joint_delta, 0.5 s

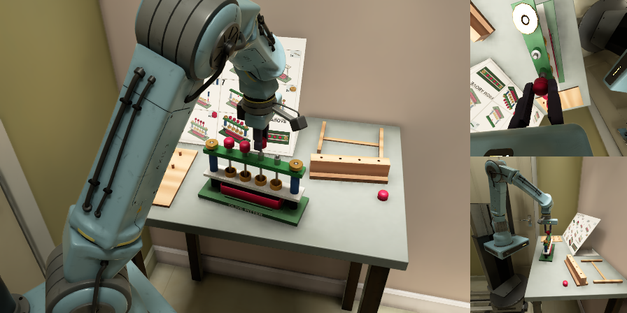R joints 23 25 44 111 -39 62 -98, 494 86 180, 0 0 -100, -92 -40 0, 22. Torso joints 524. Base. Camera -27 -457 736, 50 60 -62, 75 -66 -3

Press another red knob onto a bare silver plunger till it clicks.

R494508494505497491513488 B500500500
